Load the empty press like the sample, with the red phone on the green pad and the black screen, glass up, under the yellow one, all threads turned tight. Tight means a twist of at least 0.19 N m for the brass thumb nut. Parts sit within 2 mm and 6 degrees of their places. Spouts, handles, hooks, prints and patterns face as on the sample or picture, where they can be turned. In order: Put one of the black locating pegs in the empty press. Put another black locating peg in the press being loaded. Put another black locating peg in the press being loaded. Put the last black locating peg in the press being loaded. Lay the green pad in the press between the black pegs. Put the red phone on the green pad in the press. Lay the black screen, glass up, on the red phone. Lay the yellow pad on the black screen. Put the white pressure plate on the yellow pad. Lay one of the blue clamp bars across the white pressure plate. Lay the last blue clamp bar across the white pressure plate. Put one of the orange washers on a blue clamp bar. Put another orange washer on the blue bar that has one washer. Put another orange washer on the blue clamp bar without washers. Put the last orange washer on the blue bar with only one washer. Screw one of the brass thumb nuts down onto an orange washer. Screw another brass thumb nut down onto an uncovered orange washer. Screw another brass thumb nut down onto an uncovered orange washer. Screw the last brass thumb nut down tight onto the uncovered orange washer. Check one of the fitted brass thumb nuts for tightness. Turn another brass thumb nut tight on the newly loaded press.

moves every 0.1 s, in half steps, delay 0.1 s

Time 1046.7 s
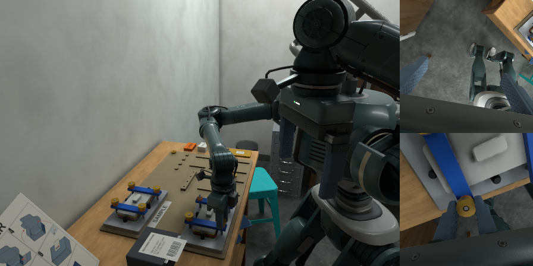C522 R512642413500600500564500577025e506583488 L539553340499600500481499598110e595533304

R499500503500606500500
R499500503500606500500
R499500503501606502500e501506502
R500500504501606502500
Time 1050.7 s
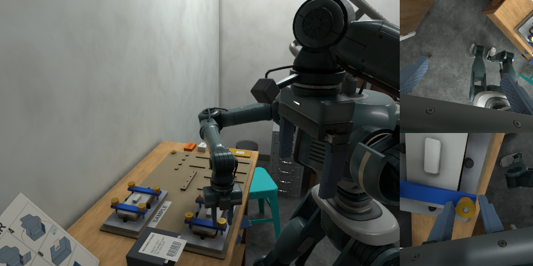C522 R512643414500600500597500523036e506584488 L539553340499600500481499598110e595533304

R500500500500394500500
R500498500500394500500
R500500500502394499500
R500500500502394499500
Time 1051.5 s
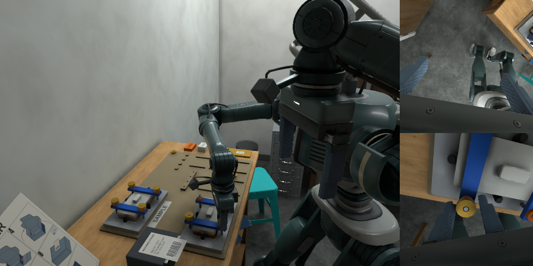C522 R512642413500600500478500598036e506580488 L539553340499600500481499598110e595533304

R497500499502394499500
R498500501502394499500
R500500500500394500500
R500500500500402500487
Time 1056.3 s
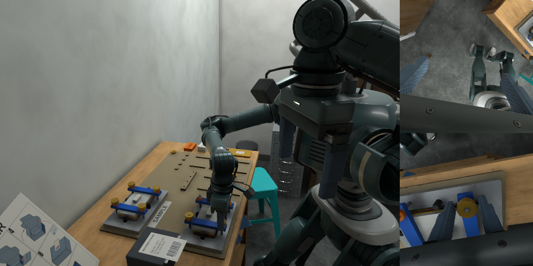C522 R512643414500600500493500400035e508592488 L539553340499600500481499598110e595533304

R500500500500394500500
R500500500500394500500
R500500500500396500500
R500498500500396500500
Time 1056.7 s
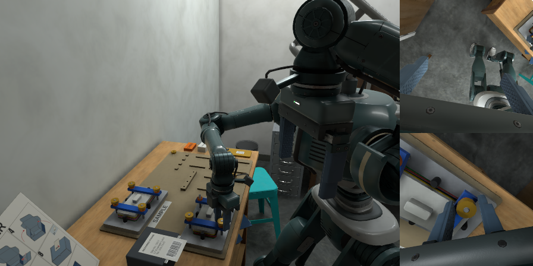C522 R512643413500600500559500419035e508589488 L539553340499600500481499598110e595533304

R500500500502394499500
R500500500500392500500
R500500500500392500500
R500500500500394500500
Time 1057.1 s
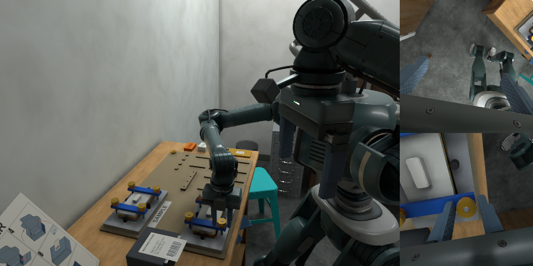C522 R512643413500600500599500483035e507586488 L539553340499600500481499598110e595533304

R500500500500394500500
R500500500502394499500
R500500500502394499500
R500500500500394500500
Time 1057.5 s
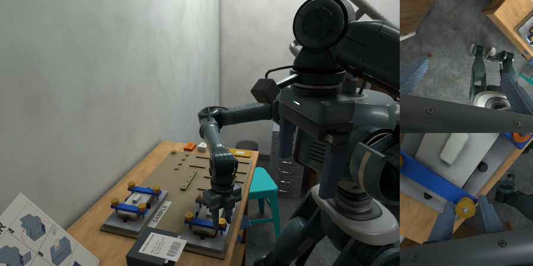C522 R512643414500600500581500558035e506583488 L539553340499600500481499598110e595533304

R498500501500394500500
R498500501500394500500
R500500500499394498500
R501500502502394499500
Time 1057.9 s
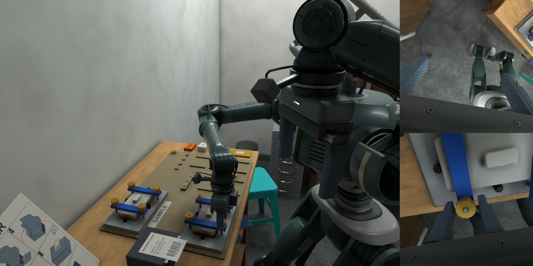C522 R512643413500600500517500599035e506580488 L539553340499600500481499598110e595533304

R500500500502396499500
R501500497500394500500
R500500500500394500500
R499500503500394500500
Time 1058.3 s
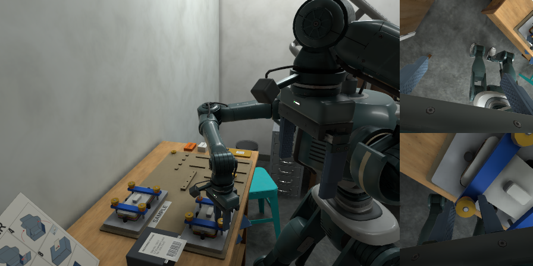C522 R512643413500600500442500582035e506578488 L539553340499600500481499598110e595533304

R500500500500394500500
R500500500502402499488
R500500500502438499500
R500500500500484500500
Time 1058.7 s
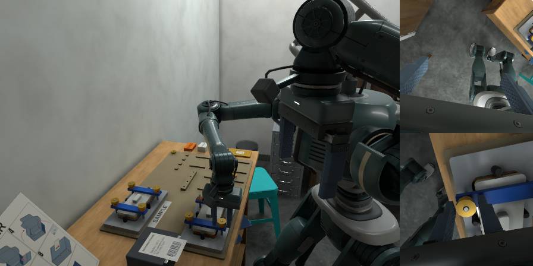C522 R512643414500600500401500513027e505576487 L539553340499600500481499598110e595533304

R500500500500538500500
R500500500500578500500
R500500500500596500496
R500500500498600501500
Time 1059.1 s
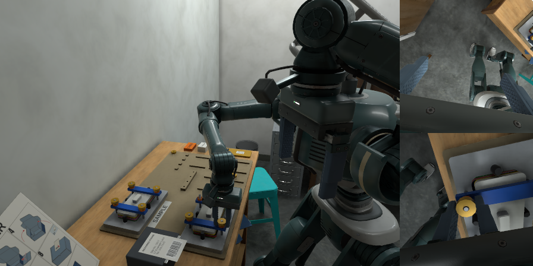C522 R512643414501600500407500537027e505577487 L539553340499600500481499598110e595533304

R500500500498600501500
R498500501500600500500
R498500501500598500500
R498500501500598500500
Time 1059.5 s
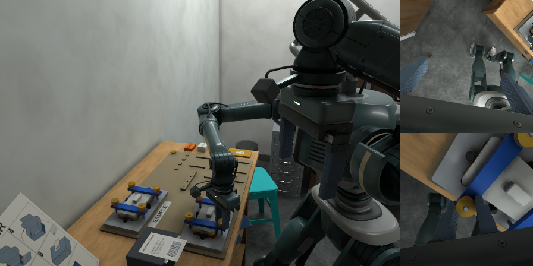C522 R512643413501600500456500590027e506579488 L539553340499600500481499598110e595533304

R498500501501600502500
R498500501501600502500
R498500501500598500500
R498500504500600500500
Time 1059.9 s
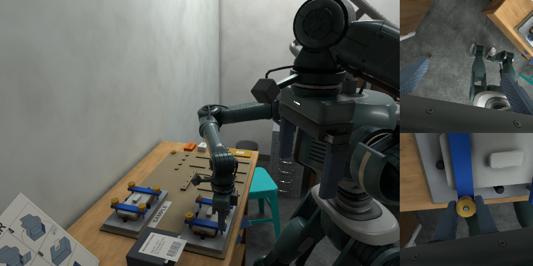C522 R512643413501600500536500593027e506582488 L539553340499600500481499598110e595533304

R498500504501600502500
R498500504501592502500
R499500503500558500500
R499500503500522500500
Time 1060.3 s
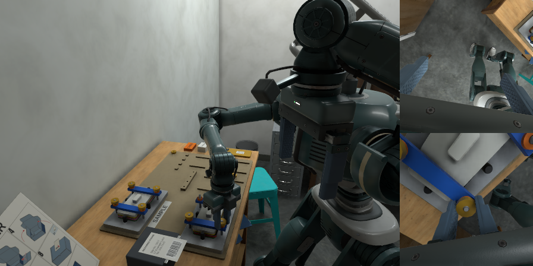C522 R512643413500600500584500555027e506584488 L539553340499600500481499598110e595533304

R501500502
hold
R501500502500492500510
R501500502500456500500
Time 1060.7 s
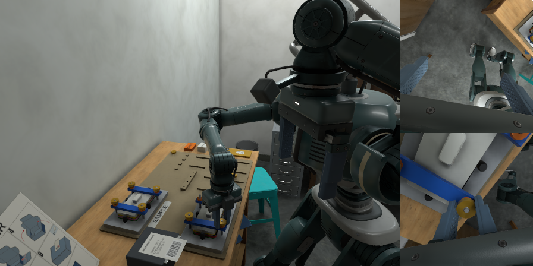C522 R512643413500600500589500546025e507584488 L539553340499600500481499598110e595533304

R500500500500418500500
R501500497500400500500
R501500497500396500500
R500500500502396499500
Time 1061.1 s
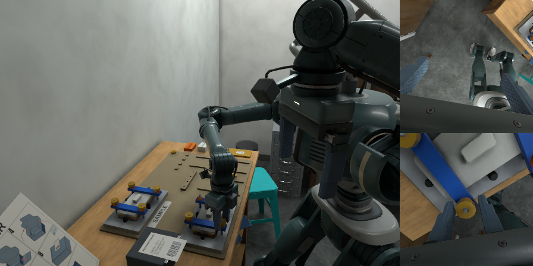C522 R512643413500600500556500583035e506583488 L539553340499600500481499598110e595533304

R501500502502396499500
R500500500500396500500
R500500500500396500500
R498500501500394500500
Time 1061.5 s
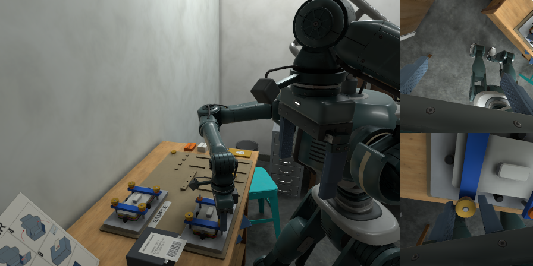C522 R512643413500600500473500596035e506580488 L539553340499600500481499598110e595533304

R500500500500402500484
R500500500500440500500
R500500500500484500500
R498500501500530500500
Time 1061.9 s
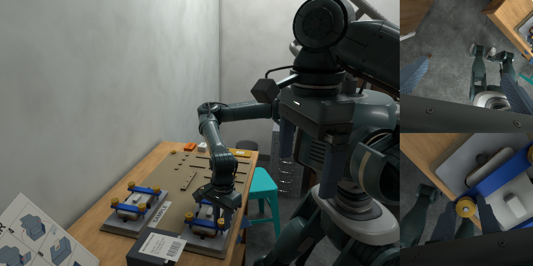C522 R512643413500600500427500568028e506579488 L539553340499600500481499598110e595533304

R498500501500562500500
R498502501500568500492
R498504501500562500500
R498506501500556500500
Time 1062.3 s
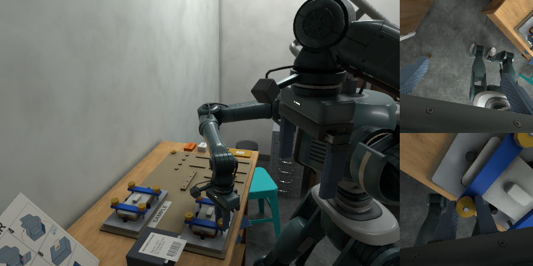C522 R512643413500600500453500588026e506580488 L539553340499600500481499598110e595533304

R498510501500554500500
R498510501500554500500
R498510501500554500500
R499510503500554500500
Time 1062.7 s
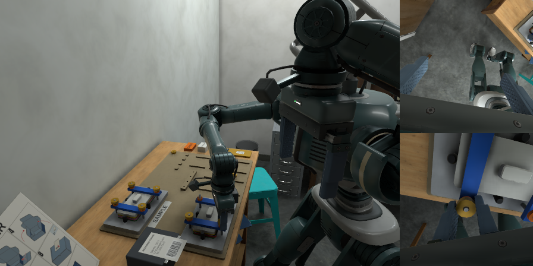C522 R512643413500600500497500600026e506581488 L539553340499600500481499598110e595533304

R499510503500554500500
R499510503500556500500e501506502
R499510503500556500500e500502504
R499510503500554500500
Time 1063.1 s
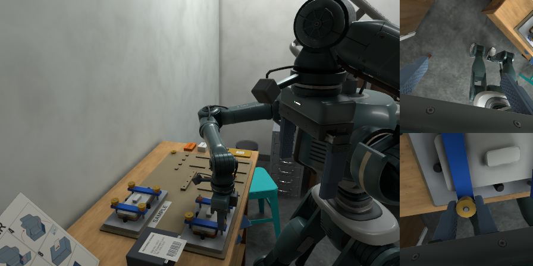C522 R512643413500600500537500593026e506582488 L539553340499600500481499598110e595533304

R499510503500554500500
R499510503500554500500
R499510503500554500500
R499510503500554500500
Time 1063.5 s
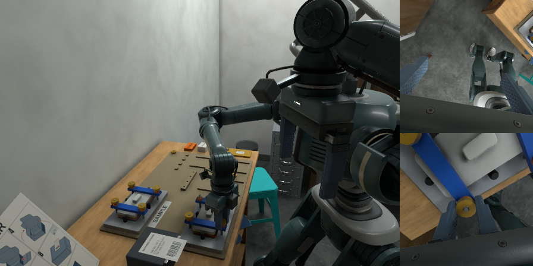C522 R512643413501600500570500572026e506583488 L539553340499600500481499598110e595533304

R499510503500556500500
R499508503500556500500
R499508503500554500500
R499508503500554500500
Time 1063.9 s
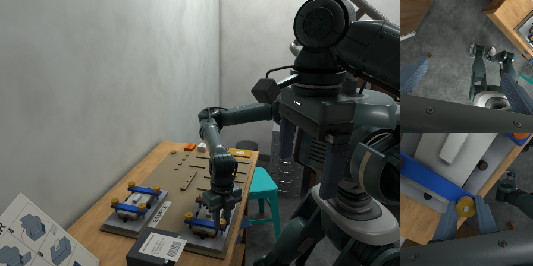C522 R512643413501600500590499543026e506584488 L539553340499600500481499598110e595533304

R500508504500554500500
R500508504500554500500
R500508504501556502500
R500508504501556502500
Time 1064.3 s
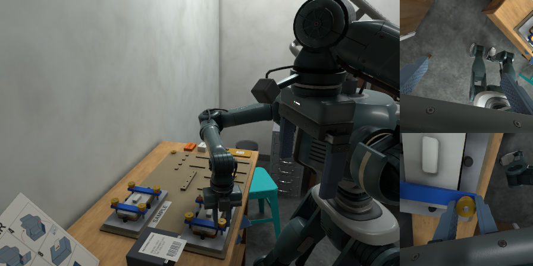C522 R512643413501600500600499505026e507586488 L539553340499600500481499598110e595533304

R502508503500554500500
R502508503500554500500
R502508503500554500500
R502508503502556499500
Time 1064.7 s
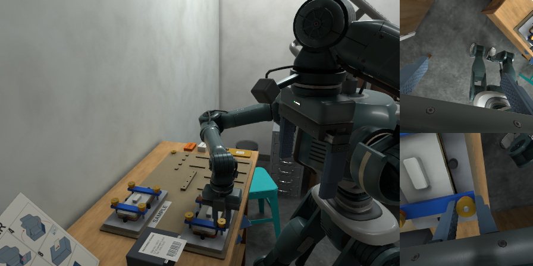C522 R512643413500600499594499466026e507588488 L539553340499600500481499598110e595533304

R502508503502554499500
R502508503502540499500
R502508503502526499500
R502508503502520499500
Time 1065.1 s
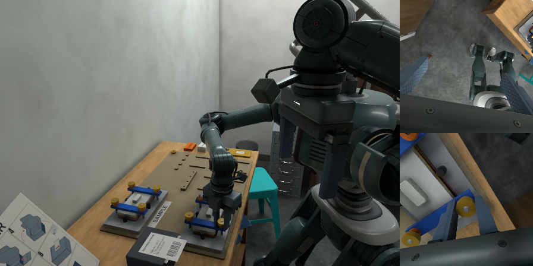C522 R512643413500600499576499435026e508589488 L539553340499600500481499598110e595533304

R502508503502520499500
R502508503502518499500
R504508502502518499500
R504508502500518500500
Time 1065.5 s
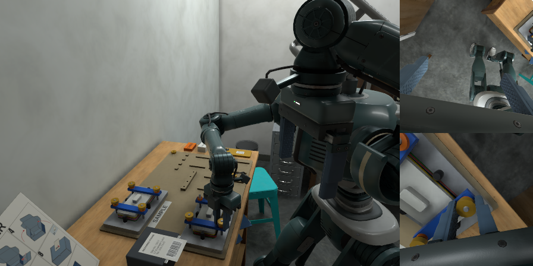C522 R512643413500600500566500425026e508590488 L539553340499600500481499598110e595533304

R504508502500520500500
R504508502502520499500
R504508502502518499500
R504508502502518499500
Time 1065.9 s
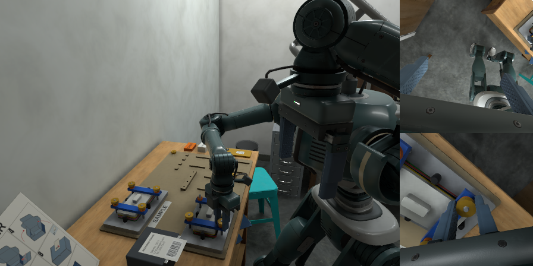C522 R511643413500600499556500417026e508591488 L539553340499600500481499598110e595533304

R504508502502520499500
R504508502502534499500
R504508502502548499500
R504508502501554497500
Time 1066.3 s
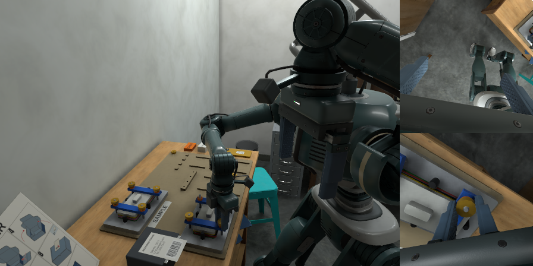C522 R511643413500600500540500409026e508591488 L539553340499600500481499598110e595533304

R503508501501554497500
R503508501500556500500
R503508501500552500500
R503508501502540499500e502504499
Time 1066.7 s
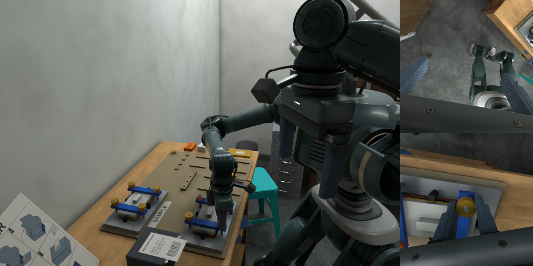C522 R511644413500600500502500400026e509593488 L539553340499600500481499598110e595533304

R503506501502528499500
R503506501500520500504
R503506501499518498500
R500506500499516498500
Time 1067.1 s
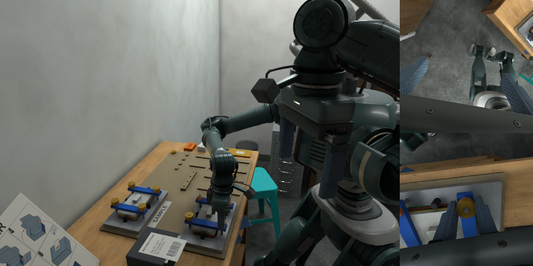C522 R512644413500600500477500403025e509594488 L539553340499600500481499598110e595533304

R500506500500520500504
R500506500500534500500
R500506500500544500500
R500506500500538500500
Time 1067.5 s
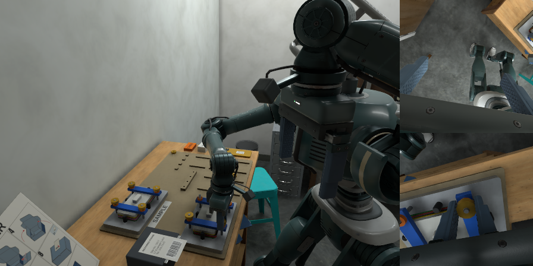C522 R512644413500600500458500409025e510596488 L539553340499600500481499598110e595533304

R500506500500528500500
R500506500500522500500
R500506500499520498500
R500506500499518498500
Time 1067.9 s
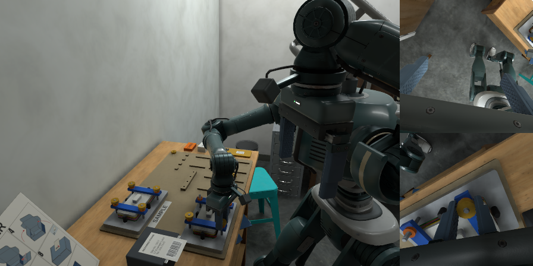C522 R512644413500600500443500418025e510596488 L539553340499600500481499598110e595533304

R500506500500518500500
R500506500500520500500
R500506500500520500500
R500506500500520500500
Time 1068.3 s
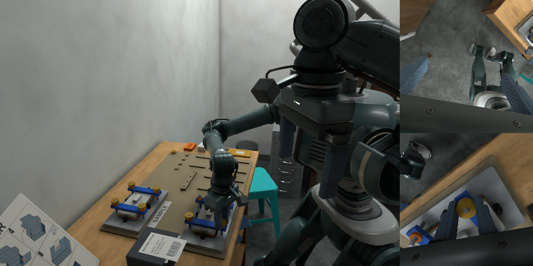C522 R512644413500600500432500427025e510597488 L539553340499600500481499598110e595533304

R500506500500520500500
R500506500500520500500
R500506500500518500500
R500500500500498500500
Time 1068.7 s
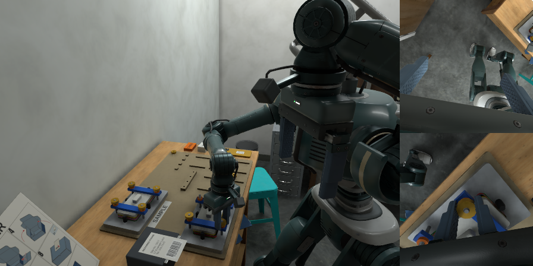C522 R512644413500600500423500436025e510598488 L539553340499600500481499598110e595533304

hold
hold
hold
hold
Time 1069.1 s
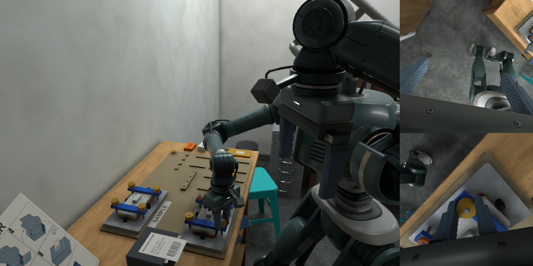C522 R512644413500600500424500435025e510598488 L539553340499600500481499598110e595533304

R500506500500510500500
R500510500500524500500
R500510500500534500500
R500510500500538500500
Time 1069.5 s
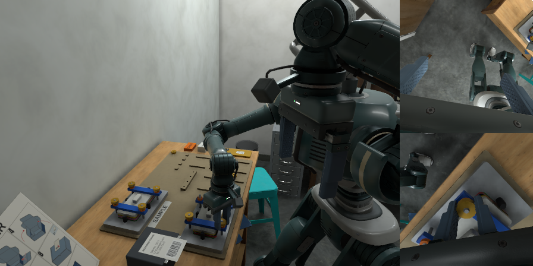C522 R512644413500600500419500441025e511599488 L539553340499600500481499598110e595533304

R500510500500528500500
R500510500500514500500
hold
hold
